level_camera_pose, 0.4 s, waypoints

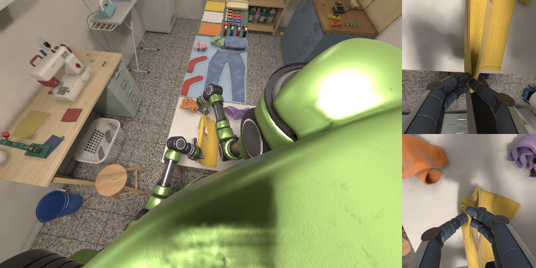R 25 824 537, 9 100 -1, 98 -9 -16, 0, tips 0 -10 145, 12 3 146, -12 4 147. L -28 825 204, 9 100 -1, 98 -9 -16, 0, tips 0 7 145, 12 -6 146, -12 -5 146. Base. Head -34 66. Camera 1788, 0 91 41, 100 0 0
R506706384509600499598491484000t500500500i500500500m500500500 L493706301509600499598491484000t500500500i500500500m500500500 B500500500 E500500

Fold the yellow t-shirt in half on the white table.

R501711385517599497597483484000t500526485i500480489m500479489 L488711302517598497597483484000t500475485i500521489m500520489
